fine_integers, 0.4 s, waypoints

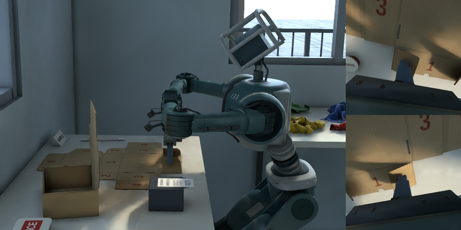R 364 -118 44, 1 0 -100, 1 -100 0, 0. L 361 67 44, 0 0 -100, 0 -100 0, 0. Base. Camera 336 2011 668, 1 -97 -22, -100 -1 1
36363,-11776,4415,31389,149,150,0,36094,6744,4384,-31367,13,-4,0,0,0,0

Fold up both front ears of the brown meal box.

36390,-10737,2077,31431,148,176,0,36084,5678,1987,-31407,15,-23,0,-3,-5,-2
